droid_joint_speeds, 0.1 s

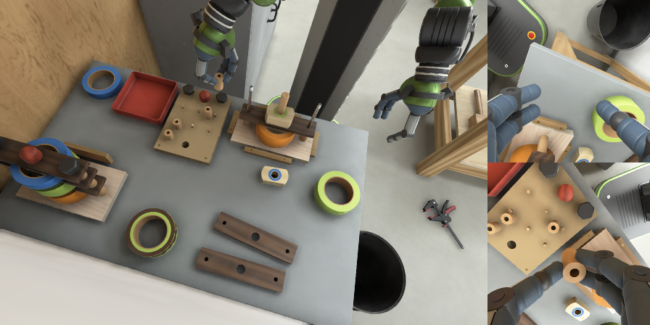R joints -16 0 127 -19 -93 -155, 461 -145 1007, -3 1 -100, -96 28 3, 9, tips 0 -12 144, 12 15 146, -12 15 146. L joints 0 -43 145 -25 -64 -135, 281 257 953, 14 -4 -99, 77 64 8, 57, tips 0 37 145, 12 -36 147, -12 -37 147. Torso joints 693. Base. Camera 820 149 1521, -38 -20 -91, -58 82 6

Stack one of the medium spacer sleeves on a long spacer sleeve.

[-0.45, 0.16, 0.18, -0.12, -0.34, -0.02, 1.00, 0.000, 0.000, 0.000, 0.000, 0.000, 0.000, 0.000, 0.000, 0.000, 0.00, 0.00, 0.00, 0.00, 0.00, 0.00, 0.55, 0.000, 0.000, 0.000, 0.000, 0.000, 0.000, 0.000, 0.000, 0.000, 0.000, 0.000, 0.000, 0.00]
